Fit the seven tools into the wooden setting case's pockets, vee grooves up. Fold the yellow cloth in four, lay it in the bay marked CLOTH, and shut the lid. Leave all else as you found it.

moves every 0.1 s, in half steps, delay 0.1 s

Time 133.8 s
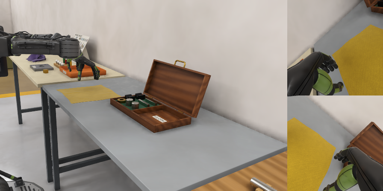C517 R420597640500600500586500552080t515500625i521593626m504597626r488595622l472591608e417542552 L388596693500600500414500449040t515481624i521426625m504426625r488425622l473423609e296553711

R512526508t500512500i500489500m500488500r500488500 L510528507
R510526507t500514500i500488500m500488500r500489500 L511528510
R510526507i500489500m500488500 L512526508
R509528509i500496499m500498499r500495500l500502500 L510526507
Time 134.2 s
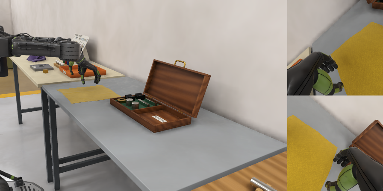C517 R423603642500600500586500552054t515513624i521582626m504583626r488582622l472577609e416546554 L391603696500600500414500449040t515481624i521426625m504426625r488425622l473423609e297556710

R509526509t500499500i500498500m500497500l501500500 L510528507501498498500
R510526507t500507499i500495499m500497499r500497500 L511528510
R510526507t502523495i500487498m500491499l500499500 L512528508
R512526508t500502500i500499500m500499500e496510512 L511526510
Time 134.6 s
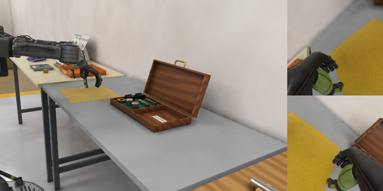C517 R425610645500600500586501552039t515521624i521574625m504576625r488576622l473577609e415550557 L394610698500600500415500448040t515481624i521426625m504426625r488425622l473423609e299560709

R510526507501498498500t499494501i500503501m500500501e496510512 L509526509
R510526507e496512513 L509528509
R510528507 L510528507
R509526509t500498500 L512526508
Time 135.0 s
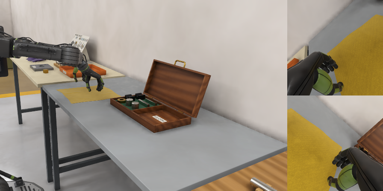C517 R428616647500600500585500552038t515521624i521574625m504575626r488575622l472577609e415552558 L396616700500600500415500448040t515481624i521426625m504426625r488425622l473423609e300562708

R506530505 L508530506
R505532503 L505532503
R503528499 L502528501e507508495
R499522497 L499522497
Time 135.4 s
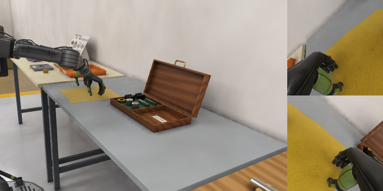C517 R430622648500600500585500552040t515519624i521574625m504574626r488575622l472577609e414556560 L398623702500600500415500448040t515481624i521426625m504426625r488425622l473423609e302565706

R498516499 L499516497500498500500
R498512499 L499512497
R499506497 L498504499
hold
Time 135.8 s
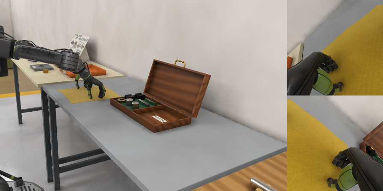C517 R430627649500600500585500552040t515519624i521574625m504574626r488575622l472577609e413558561 L398627702500600500415500447040t515481624i521426625m504426625r488425622l473423609e303566706

L498502499
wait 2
R499502497
R499504497t500503501i500497500m500496500r500496500l500496500 L498504499t500497500i500503500m500503500r500504500l500504500
Rt500505500i500495500m500495500r500495500l500495500 Lt500495500i500505500m500504500r500505500l500505500
Rm500495500r500495500l500494500 Lm500504500r500505500l500505500
